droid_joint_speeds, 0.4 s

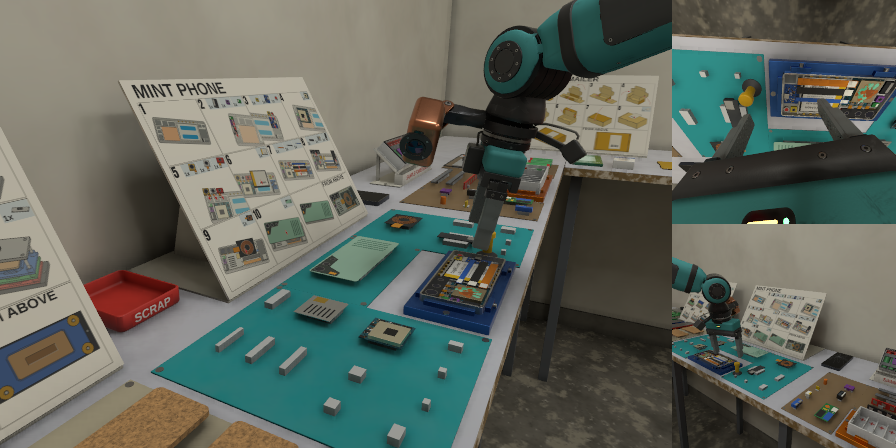R joints 30 -10 120 5 61 -47, 514 -237 63, 17 0 -99, -26 96 -5, 89. Camera 406 419 275, 44 -84 -31, -89 -46 0

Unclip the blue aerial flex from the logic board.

[-0.15, -0.16, 0.21, 0.19, -0.36, 0.49, 0.19]
